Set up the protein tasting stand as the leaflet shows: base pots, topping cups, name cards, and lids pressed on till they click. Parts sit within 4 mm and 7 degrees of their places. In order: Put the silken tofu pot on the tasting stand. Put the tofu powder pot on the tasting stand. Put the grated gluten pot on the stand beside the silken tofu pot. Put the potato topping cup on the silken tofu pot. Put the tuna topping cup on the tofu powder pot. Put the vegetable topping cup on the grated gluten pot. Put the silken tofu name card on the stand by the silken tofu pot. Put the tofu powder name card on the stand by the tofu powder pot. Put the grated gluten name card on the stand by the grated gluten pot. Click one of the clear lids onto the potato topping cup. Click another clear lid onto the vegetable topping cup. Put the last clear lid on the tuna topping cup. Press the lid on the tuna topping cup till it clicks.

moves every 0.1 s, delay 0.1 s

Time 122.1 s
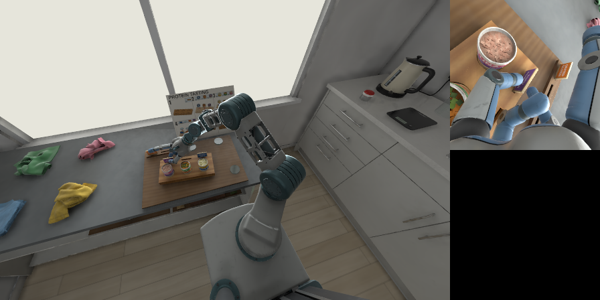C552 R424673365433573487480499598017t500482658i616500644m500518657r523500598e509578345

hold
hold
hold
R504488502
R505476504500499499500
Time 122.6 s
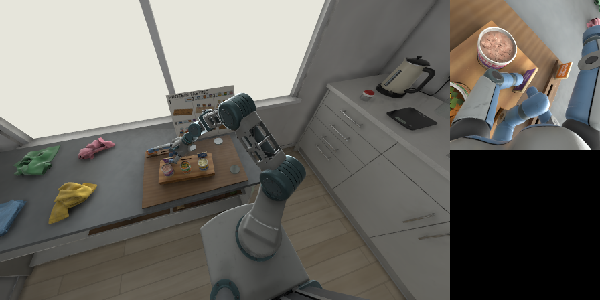C552 R424673365434574487480499598017t500482658i616500644m500518657r523500599e509578345

R494471512501498497500
R477473520501497494500
R462482525502497491500
R455492526502497491500
R453500525502498492500
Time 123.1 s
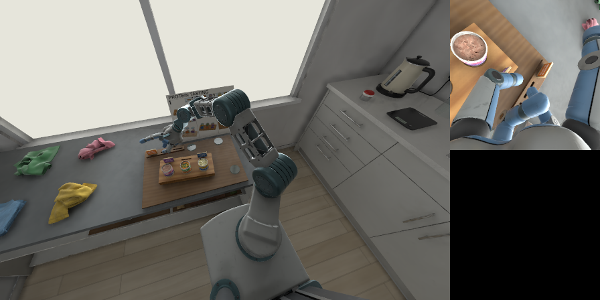C552 R414661374441580486475499597017t500482658i616500644m500518657r523500598e504575347

R455504523502498492500
R465507517502498494500
R476509511502499496500
R488507505
R496502502501500500500
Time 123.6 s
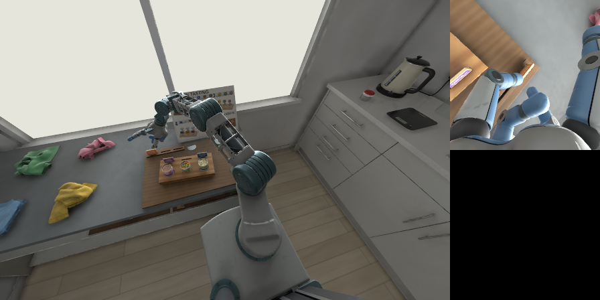C552 R397664383452586486472500596017t500482658i616500644m500518657r523500598e483588353

hold
R500499500
R499501499
R498507499
R496515500500501499500
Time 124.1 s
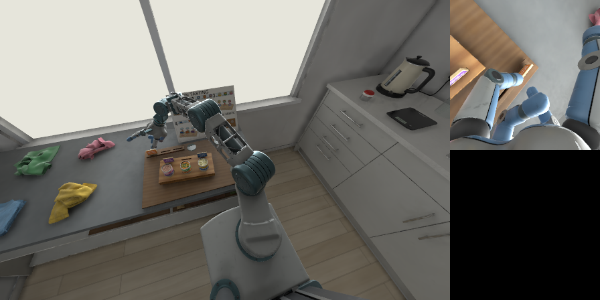C552 R396665383451586486472500596017t500482658i616500644m500518657r523500599e481589353

R494520499
R493522498
R495519498
R496515499e497513501
R498508499e500508500
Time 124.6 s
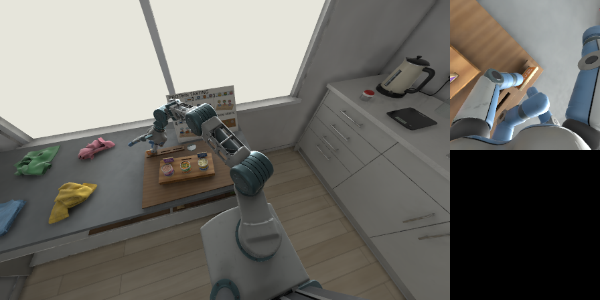C552 R393675383452587486473500596017t500482658i616500644m500518657r523500599e478594353

hold
hold
R500500500
Rt500509500m500494500
hold
Rm500494500
